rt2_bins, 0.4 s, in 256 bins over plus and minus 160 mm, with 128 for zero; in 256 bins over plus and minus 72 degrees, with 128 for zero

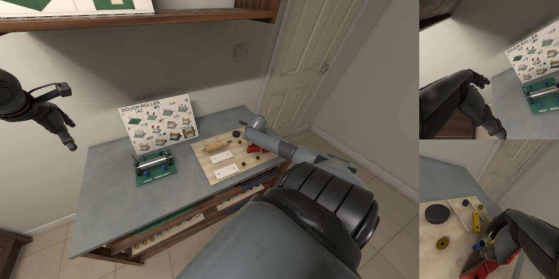R 395 -689 81, 0 0 -100, 12 -99 0, 30, tips 17 23 123, 26 70 125, 6 70 125, -13 40 66. L 604 57 430, 0 0 -100, -100 0 0, 96, tips 17 13 122, 29 -106 123, 6 -107 125, -18 -107 121. Base. Head -41 45. Camera 111 -54 712, 53 -46 -71, -66 -75 0

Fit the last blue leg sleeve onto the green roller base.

0 128 127 126 128 128 128 174 128 128 128 128 128 128 128 128 128 128 128 128 128 128 128 128 128 128 0 128 128 128 128 128 128 128 128 128 128 128 128 128 128 128 128 128
